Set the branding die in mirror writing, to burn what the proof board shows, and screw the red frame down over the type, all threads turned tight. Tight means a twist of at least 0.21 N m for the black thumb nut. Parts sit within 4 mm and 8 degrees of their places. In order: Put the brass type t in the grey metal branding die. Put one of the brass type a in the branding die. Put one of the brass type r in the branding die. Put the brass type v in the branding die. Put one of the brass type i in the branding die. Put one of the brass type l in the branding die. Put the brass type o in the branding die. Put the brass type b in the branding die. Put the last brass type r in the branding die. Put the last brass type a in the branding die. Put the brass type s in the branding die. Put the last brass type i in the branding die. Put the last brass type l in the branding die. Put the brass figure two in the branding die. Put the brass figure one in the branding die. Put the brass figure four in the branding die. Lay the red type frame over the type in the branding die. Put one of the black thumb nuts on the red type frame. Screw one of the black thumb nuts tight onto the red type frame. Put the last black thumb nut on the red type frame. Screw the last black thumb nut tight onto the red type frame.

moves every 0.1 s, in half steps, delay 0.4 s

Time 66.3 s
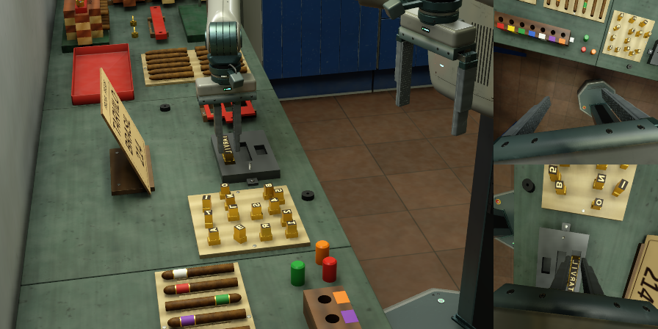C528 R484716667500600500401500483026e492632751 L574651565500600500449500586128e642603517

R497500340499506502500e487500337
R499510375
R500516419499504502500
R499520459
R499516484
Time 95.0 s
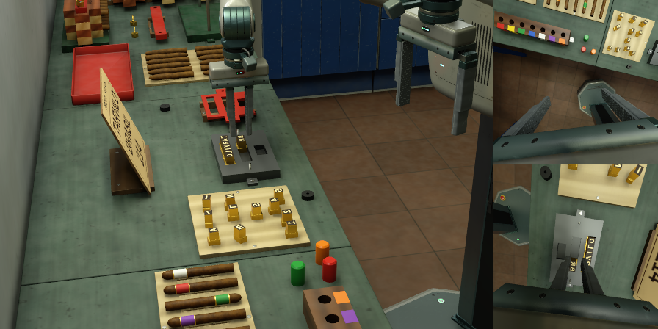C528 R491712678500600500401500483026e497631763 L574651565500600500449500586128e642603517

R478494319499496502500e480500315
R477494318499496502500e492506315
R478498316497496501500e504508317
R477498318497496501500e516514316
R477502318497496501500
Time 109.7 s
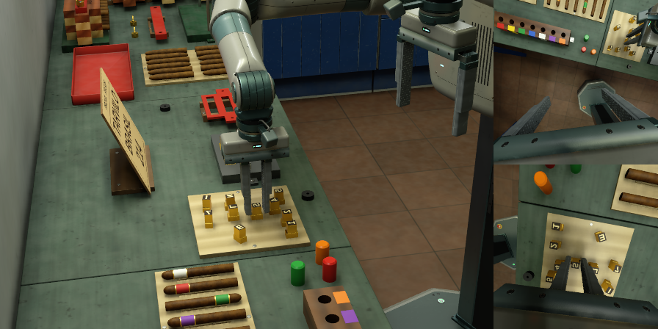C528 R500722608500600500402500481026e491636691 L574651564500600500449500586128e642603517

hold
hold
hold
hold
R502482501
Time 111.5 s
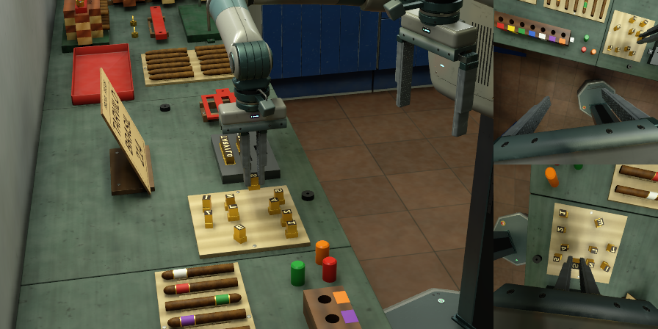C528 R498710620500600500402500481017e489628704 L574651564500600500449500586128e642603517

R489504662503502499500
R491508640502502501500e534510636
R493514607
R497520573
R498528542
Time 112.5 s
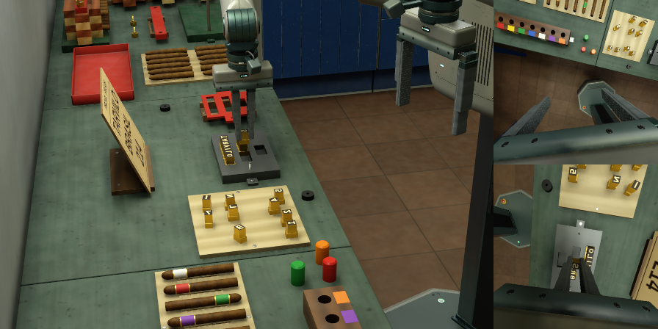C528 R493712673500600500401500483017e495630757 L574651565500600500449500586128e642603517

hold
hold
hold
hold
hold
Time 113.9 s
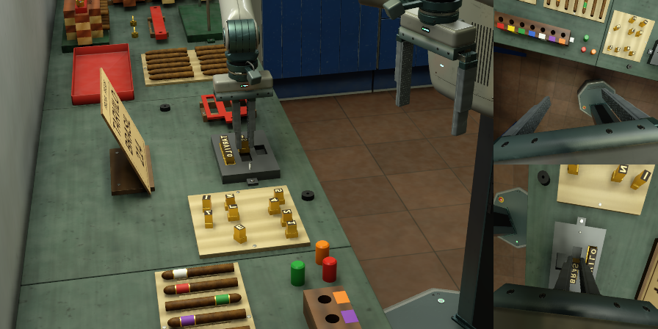C528 R493718674500600500401500483017e495633757 L574651565500600500449500586128e642603517

R502510501
R502510501
R502510501
R502510501
R501508503
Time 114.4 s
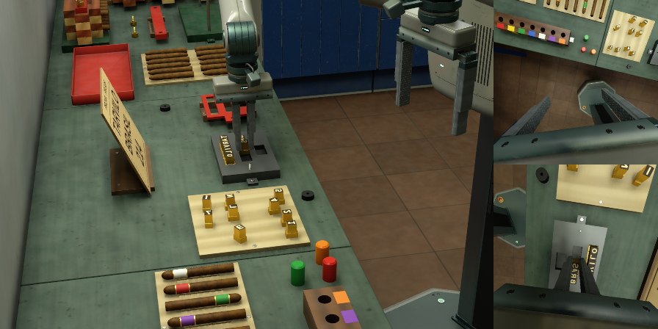C528 R493720675500600500401500484017e495634758 L574651565500600500449500586128e642603517

R503506504
hold
hold
hold
hold
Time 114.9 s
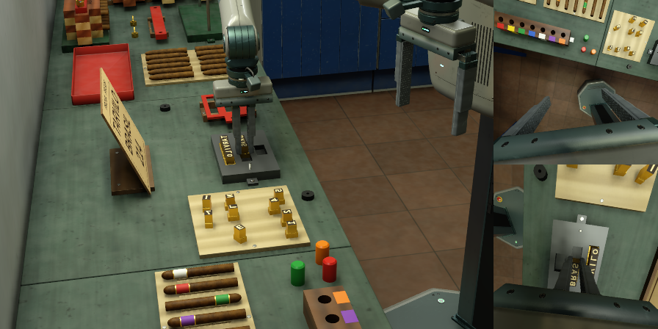C528 R493722675500600500401500484017e495635758 L574651565500600500449500586128e642603517

hold
R501500503
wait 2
R501500503500500500510
R501500503500500500509
hold
R502498501
R502488501
R502474501
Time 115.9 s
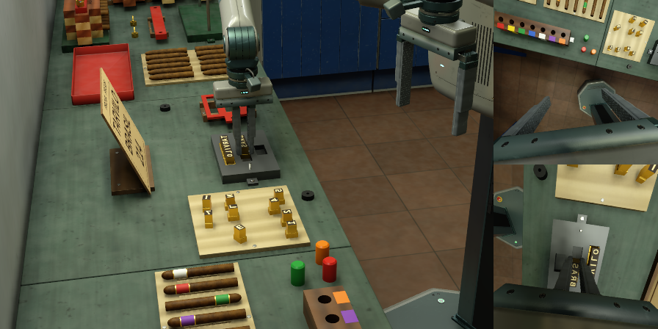C528 R493723675500600500401500484025e495636758 L574651565500600500449500586128e642603517

R502458501
R502450501e502470501
R501448494500496500500e499470493
R496454482500488500500
R488462455500470500500
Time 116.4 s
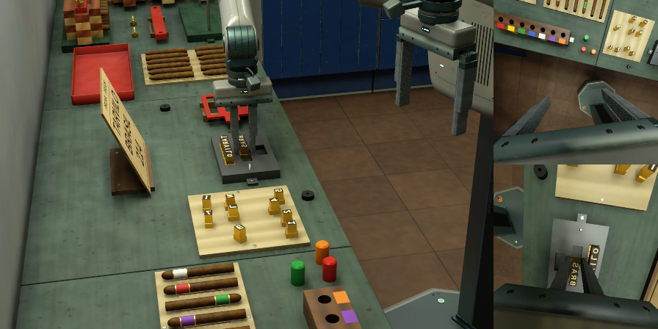C528 R493722675500600500401500484026e495635758 L574651565500600500449500586128e642603517

R476470422500448500500
R463478383500422500500
R453484350500400500500
R447490327500386500500e467498324
R444494316500378500500e477502313
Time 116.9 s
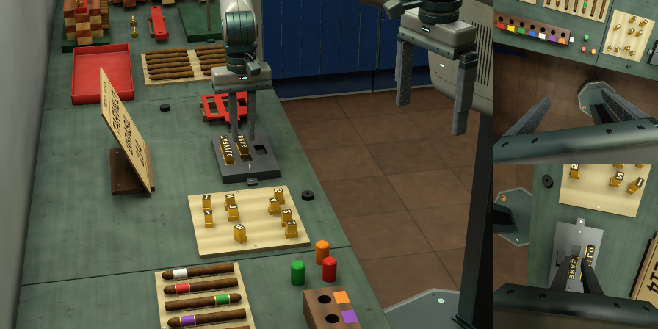C528 R492713673500600500402500478026e495630757 L574651565500600500449500586128e642603517

R446498320499382502500
R448504337499392502500
R459512368497410501500
R469520404497434501500
R482524441496458503500
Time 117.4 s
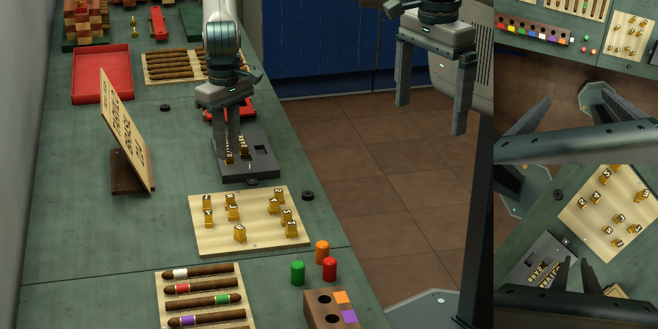C528 R483710645501600501435501424026e488629729 L574651565500600500449500586128e641603517

R490526472
R495520488
R498512499499496502500
hold
hold
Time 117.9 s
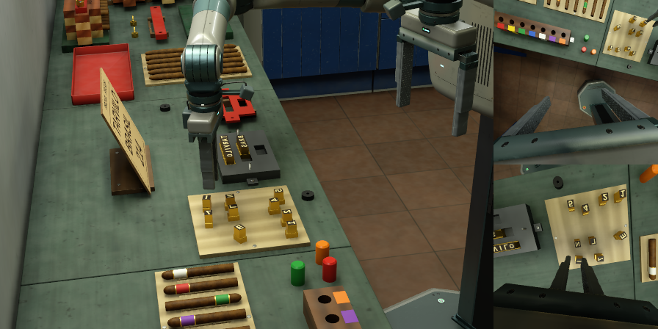C528 R476713620501600501487501401026e489633703 L574651564500600500449500586128e642603517

hold
hold
R502510501
R502522501500502500500
R502532501
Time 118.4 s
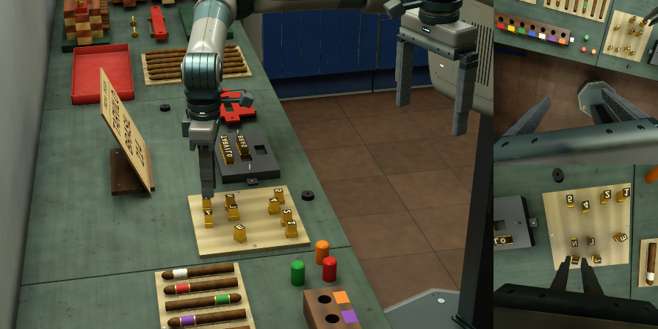C528 R475716618500600500491500400026e489635701 L574651565500600500449500586128e642603517

R501534503
R501528503
R501520503
R502512501
hold
hold
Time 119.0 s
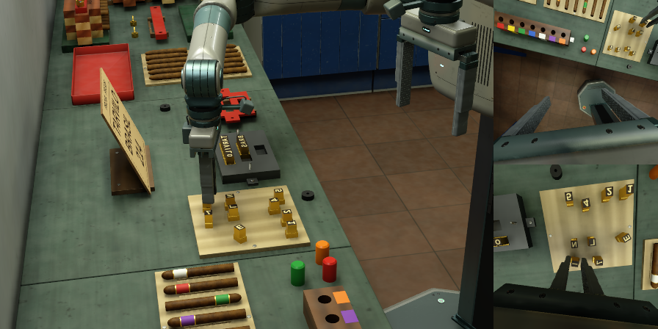C528 R475720618500600500491501400026e489637701 L574651565500600500449500586128e642603517

R501498503500500500474
hold
hold
hold
hold
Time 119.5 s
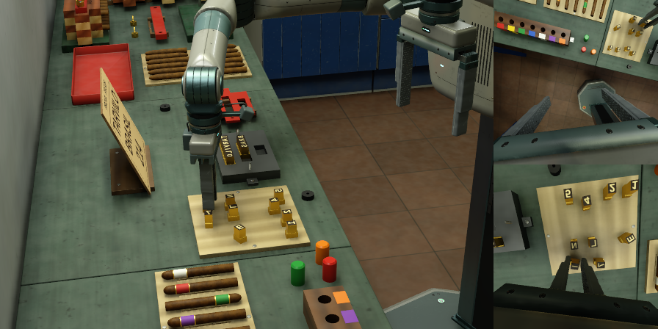C528 R475723618500600500491500400026e489639700 L574651565500600500449500586128e642603517

hold
R502480501
R502464501
R502444501
R503438504
R506442514500508500500
R511454531500520500500
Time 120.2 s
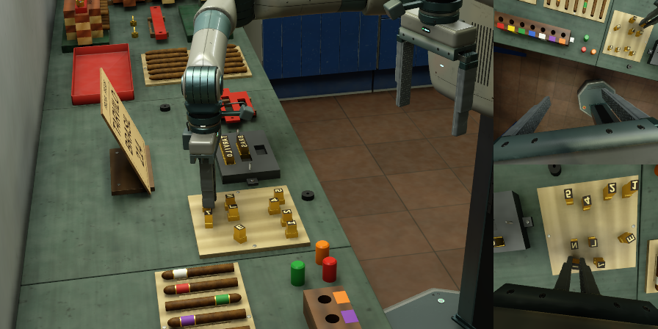C528 R475722618500600500491501400017e489639701 L574651565500600500449500586128e642603517

R523468560500542500500e495472556
R534476590500564500500
R547482625500588500500
R559488649498606499500
R564492665499618497500
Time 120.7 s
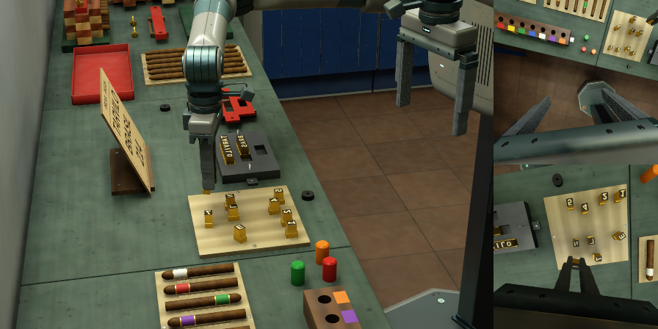C528 R476712620500600500485500401017e489633703 L574651564500600500449500586128e642603517

R567498669501622498500
R562504657501614498500e525496649
R556508638501600498500
R544514605501576498500
R531522573501554498500
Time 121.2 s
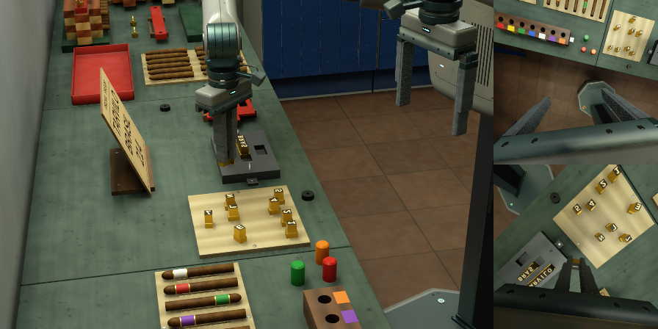C528 R485709645499600499429499429017e488628727 L574651565500600500449500586128e642603517

R519530542501532498500
R509538521
R504536509
R503530504
hold
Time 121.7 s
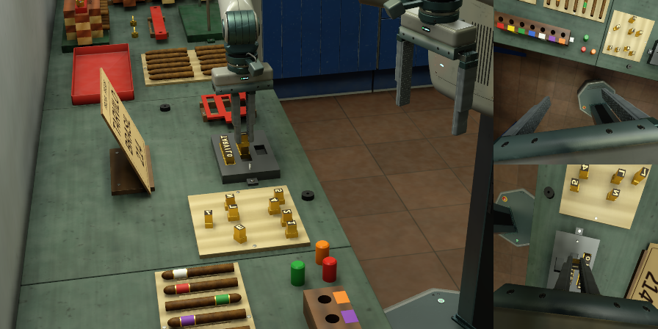C528 R494712668500600499402500479017e493629751 L574651565500600500449500586128e642603517

R502508501
hold
hold
hold
hold
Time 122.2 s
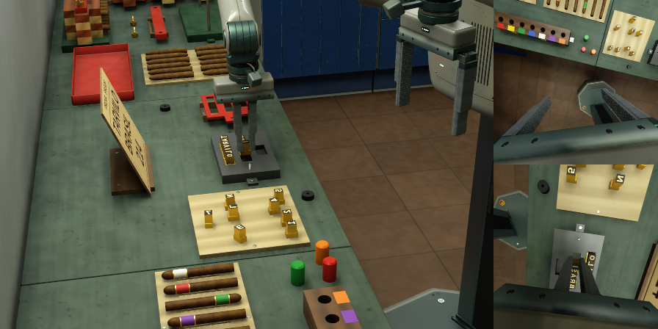C528 R494718670500600500401500484017e493632753 L574651565500600500449500586128e642603517

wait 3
R503496499
hold
hold
R501502503
R499508506
R499512506
R500512504
R501510503
R504508502
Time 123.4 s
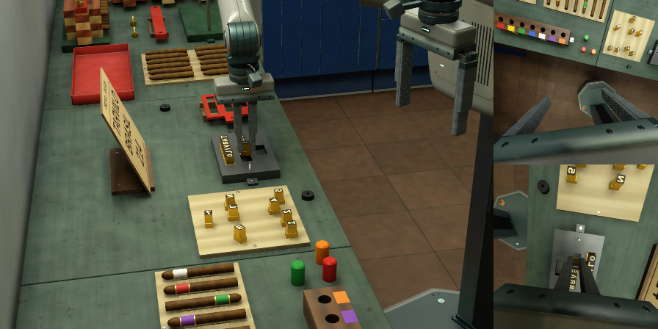C528 R494718670500600500401500484017e493633753 L574651565500600500449500586128e642603517

R504508502
R503510504
R501510503
R501508503
hold
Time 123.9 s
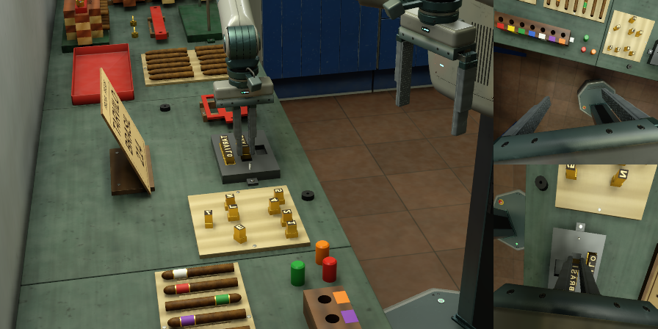C528 R494721670500600500401500484017e493634754 L574651565500600500449500586128e642603517

hold
hold
R502498501500500500510
R502498501500500500509
hold
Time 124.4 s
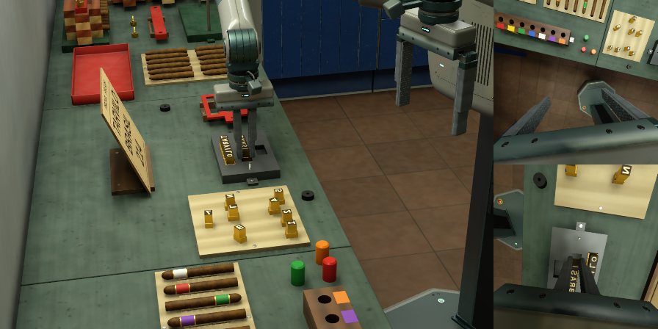C528 R494723671500600500401500484017e493635754 L574651565500600500449500586128e642603517

hold
R502496501
R502482501
R502466501
R502454501e502474501
R502448501
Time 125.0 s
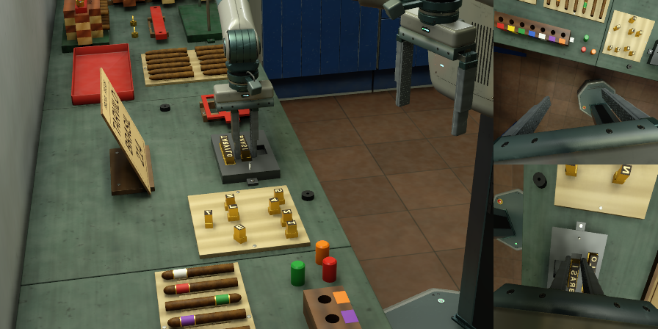C528 R494723671500600500401500484026e493635754 L574651565500600500449500586128e642603517

R501454494500510500500
R501462485500522500500
R499472468500548500500
R497480451500574500500
R494484431500604500500e480486426
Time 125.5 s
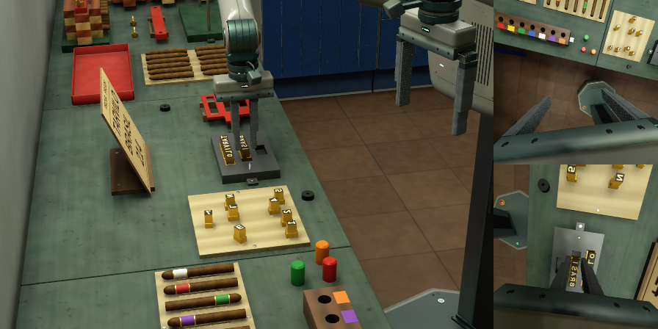C528 R494716671500600500401500484026e494632754 L574651565500600500449500586128e642603517

R492486417500624500500e479484412
R491488407500638500500e480482401
R490490404500644500500
R491490402500648500500
R491492402500650500500
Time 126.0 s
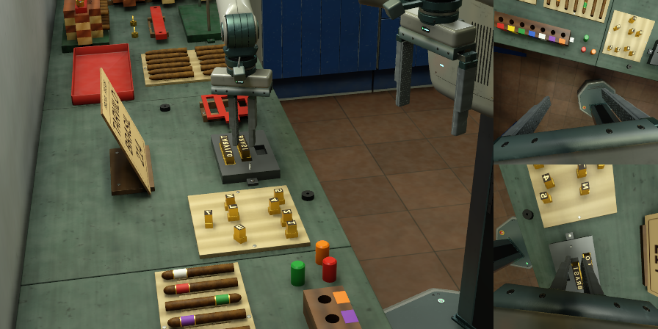C528 R493711662500600500404500526026e492629748 L574651565500600500449500586128e642603517

R491494402501650503500
R491498402501650503500e496494396
R491500402499648502500e501492396
R491502402499648502500
R489502401499648502500
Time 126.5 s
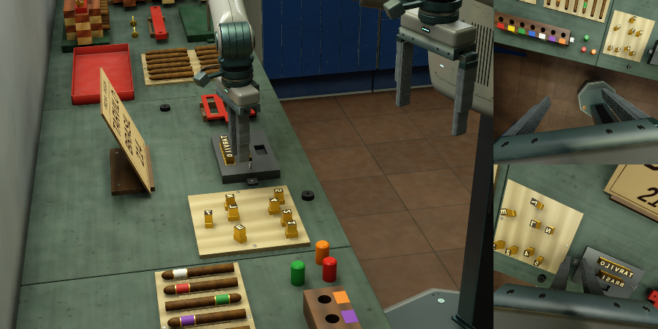C528 R491710643501600500468500595026e489627729 L574651565500600500449500586128e642603517

R490504404499646502500
R492508412499634502500
R493510424499618502500
R496514444499590502500e513500432
R497518462498562499500e517472443
